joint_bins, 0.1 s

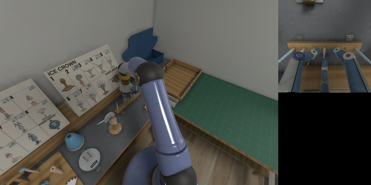R joints -7 46 6 79 -5 55 -85, 601 105 60, -1 0 -100, -16 99 0, 26, tips 0 -21 147, 18 10 147, -18 11 147. Torso joints 502. Base. Camera 19 135 726, 67 -14 -73, -20 -98 0

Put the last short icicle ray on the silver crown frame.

128 128 128 128 128 128 128 46 128 128 128 128 128 128 128 128 128 128 128 128 128
